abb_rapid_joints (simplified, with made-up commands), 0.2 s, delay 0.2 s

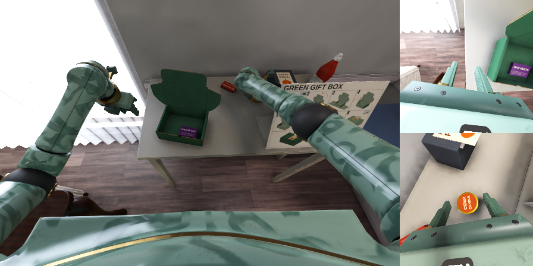R joints 66 11 -67 37 41 -85 119, 676 -301 29, 35 -54 -76, -84 -55 0, 76. L joints 37 32 -24 107 82 -128 63, 517 257 122, 26 -4 -96, -22 -97 -2, 41. Torso joints 295. Base. Camera 150 -2 583, 50 -1 -87, -2 -100 0
T_ROB_R: MoveAbsJ [66.3,11.3,-67.3,37.4,40.6,-85.3,118.8], v10, fine, tool0;
T_ROB_R: g_MoveTo 75.7;
T_ROB_L: MoveAbsJ [36.7,31.6,-24.3,106.8,82.4,-127.7,63.4], v10, fine, tool0;
T_ROB_L: g_MoveTo 40.9;
Set_torso [294.6];
Set_base [0.0,0.0,0.0];

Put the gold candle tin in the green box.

T_ROB_R: MoveAbsJ [66.3,10.0,-67.8,34.3,39.7,-82.6,117.9], v80, fine, tool0;
T_ROB_L: MoveAbsJ [36.7,31.6,-24.2,106.8,82.4,-127.6,63.3], v10, fine, tool0;
Set_base [-0.1,0.0,0.0];
